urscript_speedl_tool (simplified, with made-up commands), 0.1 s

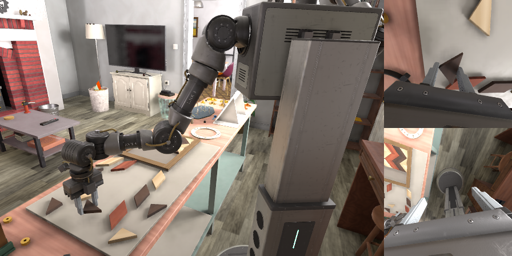R 352 70 1049, 0 100 0, 100 0 9, 110. L -338 555 617, 0 100 -1, 60 0 80, 43. Base. Camera 621, 1 38 93, 100 -4 0

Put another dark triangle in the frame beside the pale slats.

right: speedl(in_tool([0.000, 0.000, 0.000, 0.00, 0.00, 0.00]), a=5)
right: rq_move(0)
left: speedl(in_tool([0.137, 0.228, 0.000, -0.01, 0.01, 0.27]), a=5)
left: rq_move(167)
set_base([0.000, 0.000, 0.00])
